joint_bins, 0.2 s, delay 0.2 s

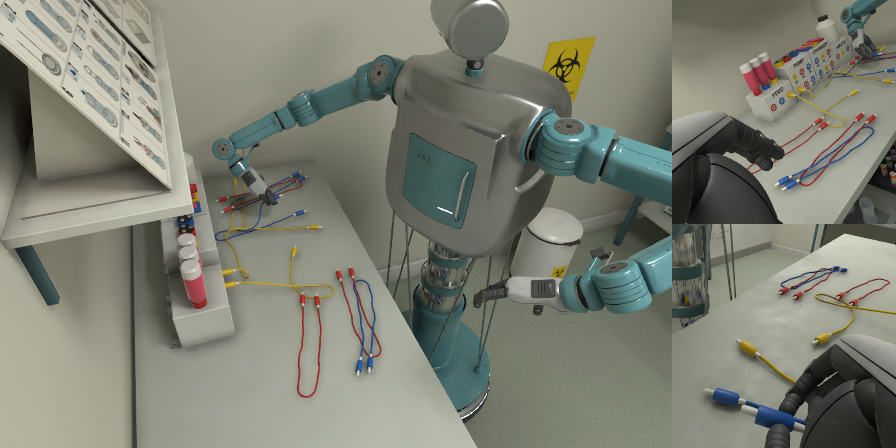R joints 28 58 -30 49 102 -100 -86, 291 -481 52, -51 13 -85, 31 95 -4, 2, tips 18 34 106, 19 58 108, 6 45 63. L joints 85 103 -95 122 133 -53 -48, 292 327 250, -18 -34 -92, -64 75 -15, 96, tips 15 12 123, 21 -106 124, 4 -106 125. Torso joints 372. Base. Camera 960 574 978, -51 -58 -64, -75 66 0

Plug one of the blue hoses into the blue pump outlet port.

123 131 132 132 133 135 138 0 128 126 129 128 129 129 128 129 127 128 128 128 128 128 128 128 255 128 128 128 128 128 128 128 128 128 128 128 128 128
